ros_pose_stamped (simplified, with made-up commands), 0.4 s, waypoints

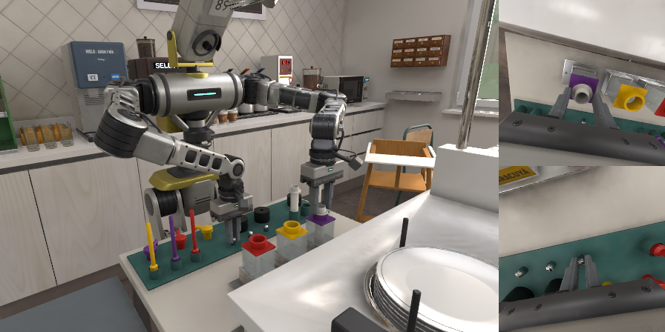R 322 -51 828, 0 0 -100, 2 -100 0, 13. L 489 117 935, 0 0 -100, 1 -100 0, 41. Base. Camera 977 -457 1279, -78 56 -30, 59 81 -2
right_pose: {position: {x: 0.3220, y: -0.0513, z: 0.8284}, orientation: {x: 1.000, y: 0.011, z: 0.000, w: 0.001}}
right_gripper: {position: 0.0126}
left_pose: {position: {x: 0.4889, y: 0.1171, z: 0.9354}, orientation: {x: 1.000, y: 0.005, z: 0.000, w: 0.001}}
left_gripper: {position: 0.0405}
base: {forward: 0.0000, left: 0.0000, turn_left: 0.000}

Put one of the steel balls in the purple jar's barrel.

right_pose: {position: {x: 0.3239, y: -0.0493, z: 0.8438}, orientation: {x: 1.000, y: 0.010, z: 0.000, w: 0.001}}
right_gripper: {position: 0.0100}
left_pose: {position: {x: 0.4879, y: 0.1185, z: 0.9487}, orientation: {x: 1.000, y: 0.005, z: 0.001, w: 0.000}}
